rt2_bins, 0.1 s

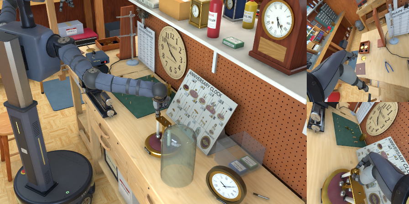R 85 -765 181, 1 0 -100, 94 35 1, 10, tips 17 29 124, 15 63 126, 6 45 63, -11 43 56, -22 42 51. L 540 175 457, 0 0 -100, -100 0 0, 96, tips 15 12 123, 21 -106 124, 4 -106 125, -13 -107 122, -28 -104 102. Base. Camera -1114 -1381 1111, 74 40 -54, 48 -88 0

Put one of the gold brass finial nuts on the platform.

0 128 128 127 128 129 116 255 128 128 128 128 128 128 128 128 128 128 128 128 128 128 128 128 128 128 128 128 128 0 128 128 128 128 128 128 128 128 128 128 128 128 128 128 128 128 128 128
